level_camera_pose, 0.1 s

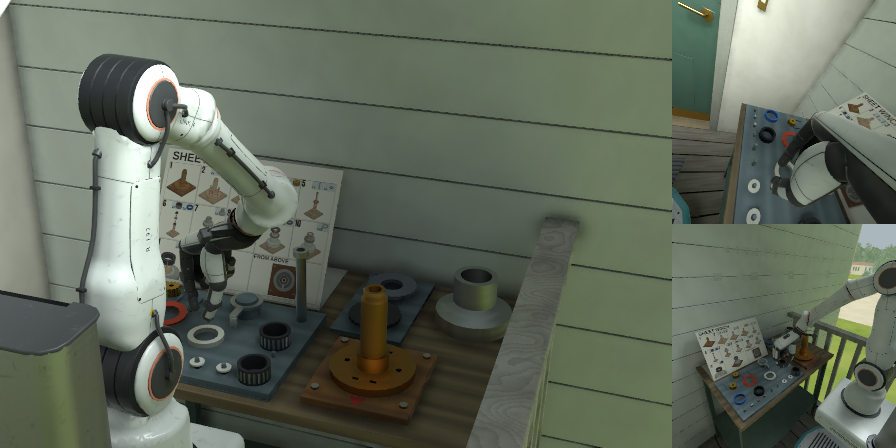R -242 814 1413, -11 99 -6, -67 -3 74, 9, tips 22 44 177, 22 86 179, 9 62 106, -14 57 94, -31 56 85. Base. Camera 952, 0 42 91, 100 -1 0
R440704603489599494433497574009t500500500i500500500m500500500r500500500l500500500 B500500500

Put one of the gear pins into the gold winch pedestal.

R434709604488599496428494569003t500503499i500497499m499500500l501500500
